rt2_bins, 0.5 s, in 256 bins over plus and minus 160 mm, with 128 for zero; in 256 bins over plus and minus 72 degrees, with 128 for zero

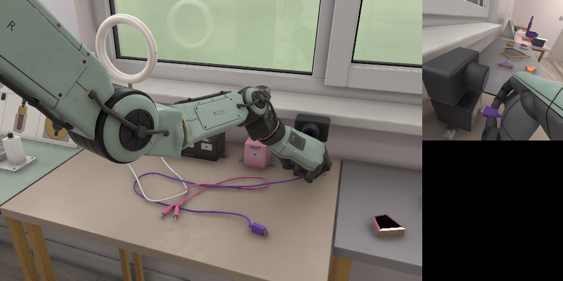R 687 402 36, 24 36 -90, 83 -56 0, 6, tips 23 38 128, 24 71 131, 8 54 75, -14 52 67. Base. Camera 313 -322 514, 17 88 -44, 98 -19 -1

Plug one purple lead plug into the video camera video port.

0 132 134 128 128 127 129 255 128 128 128 128 128 128 128 128 128 128 128 128 128 128 128
